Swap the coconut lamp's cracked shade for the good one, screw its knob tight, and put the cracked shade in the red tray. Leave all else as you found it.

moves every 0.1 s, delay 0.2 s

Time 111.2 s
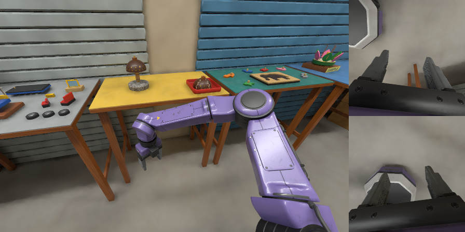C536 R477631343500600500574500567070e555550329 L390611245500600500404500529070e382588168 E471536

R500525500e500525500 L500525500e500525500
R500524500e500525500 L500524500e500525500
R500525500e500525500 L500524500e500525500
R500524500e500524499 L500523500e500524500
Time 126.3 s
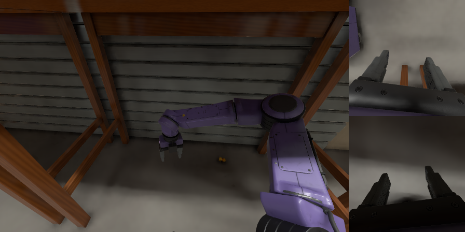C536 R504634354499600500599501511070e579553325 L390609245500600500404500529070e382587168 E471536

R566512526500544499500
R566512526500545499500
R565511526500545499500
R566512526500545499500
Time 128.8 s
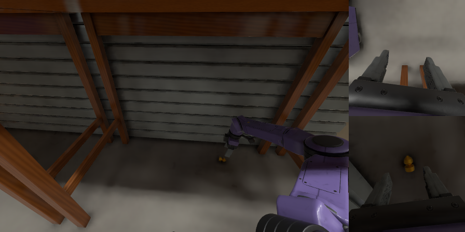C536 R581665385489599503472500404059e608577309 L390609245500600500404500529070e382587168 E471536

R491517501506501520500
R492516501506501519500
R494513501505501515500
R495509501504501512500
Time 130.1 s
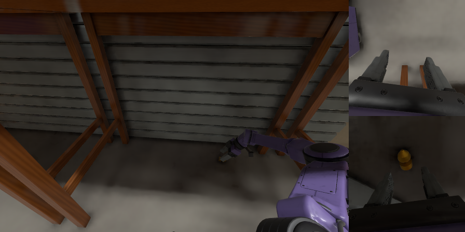C536 R576675386454588514471500404046e609581309 L390609245500600500404500529070e382587168 E471536

R500517500500500500500
R500513500
R501508500
hold
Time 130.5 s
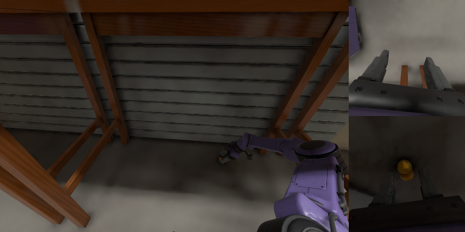C536 R576681386454588514472500404046e606582312 L390609245500600500404500529070e382587168 E471536

hold
R500500500500500500471
hold
hold
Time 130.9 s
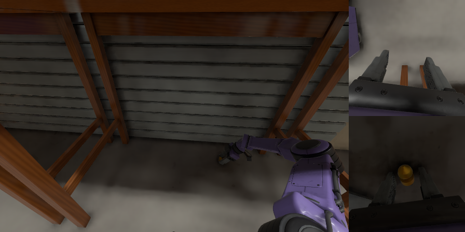C536 R577683386454588514472500404046e605582313 L390609245500600500404500529070e382587168 E471536

hold
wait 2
R500489500
R500476500
R496461500499498498500
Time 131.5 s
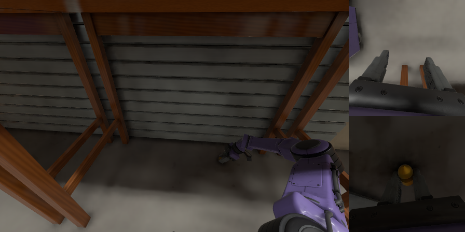C536 R577683386454588514472500404027e606582312 L390609245500600500404500529070e382587168 E471536

R491451500499494495500
R481446497498487493500
R472443493498481491500
R461448486499474490500
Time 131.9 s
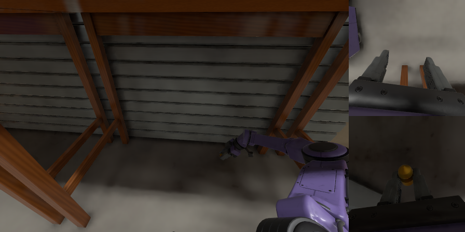C536 R575670385456589511475500403027e611580306 L390609245500600500404500529070e382587168 E471536

R453454481500468491500
R446461477500463492500
R443466475500460493500
R442468474501459493500
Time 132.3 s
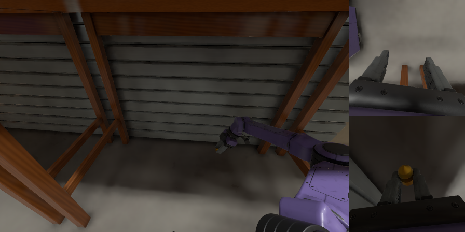C536 R562654381464593499505501400027e610577307 L390609245500600500404500529070e382587168 E471536

R442469474502459494500
R443469474503460494500
R443469475504460495500
R443469475505460495500
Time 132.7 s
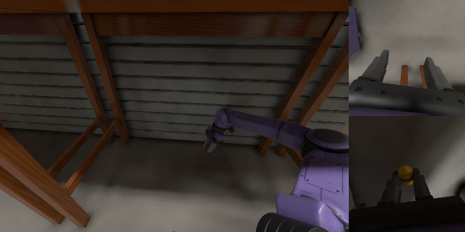C536 R543643373476596486550500413027e602568315 L390609245500600500404500529070e382587168 E471536

R443469476505460496500
R442469476505460497500
R442469477505460497500
R442469477506460498500
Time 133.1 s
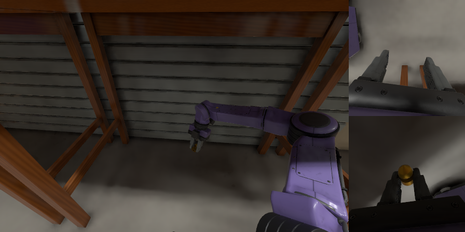C536 R524633364489598484584500445027e590558321 L390609245500600500404500529070e382587168 E471536

R442470478506460499500
R442470478507460500500
R441470478507460500500
R441469478507461501500
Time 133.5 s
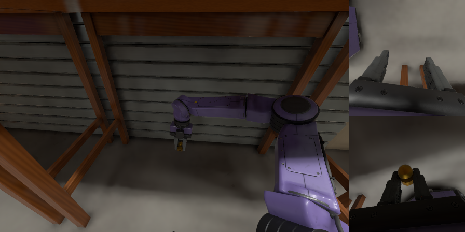C536 R504623357499599488599500489027e575549325 L390609245500600500404500529070e382587168 E471536

R442470479506462502500
R448473481505465503500
R455477484504470503500
R466482488503477502500
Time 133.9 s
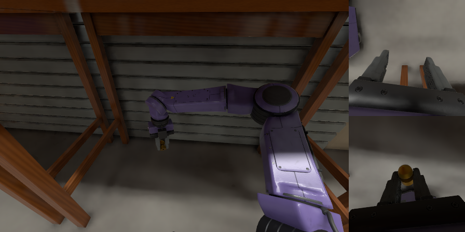C536 R487614351502600495596499529027e563544325 L390609245500600500404500529070e382587168 E471536

R475487491502484502500
R486492495502491501500
R494497498501496501500
R498499500
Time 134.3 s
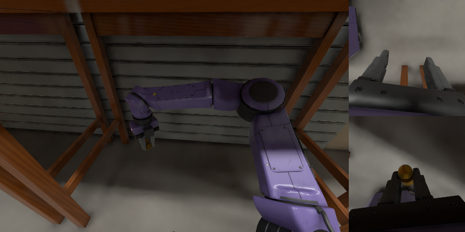C536 R473607346501600500582500558027e553541324 L390609245500600500404500529070e382587168 E471536

hold
hold
hold
B498500501
B494500504
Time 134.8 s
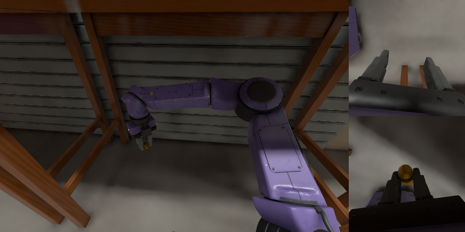C536 R472606346500600500580500560027e552541324 L390609245500600500404500529070e382587168 E471536

B488500507
B483500510
B478500512
B474500515
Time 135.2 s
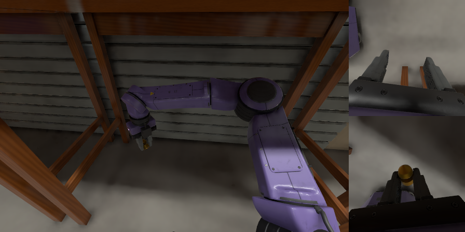C536 R472606346500600500580500560027e553541323 L390609245500600500404500529070e383587167 E471536

B470500518
B465499521
B460499524
B456499525
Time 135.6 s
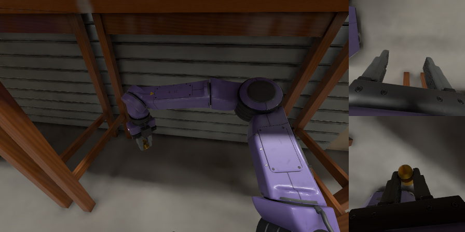C536 R472606346500600500580500559027e552541324 L390609245500600500404500529070e382587168 E471536

R500499500 B452499526
L500500499 B449499530
B445498533
B441498535
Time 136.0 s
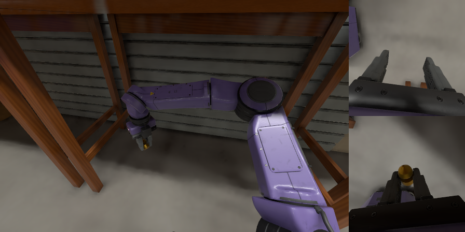C536 R472606346500600500580500559027e553541322 L390609245500600500404500529070e384587164 E471536

B438498535
R500499500 B436498536
B433498539
B430497540
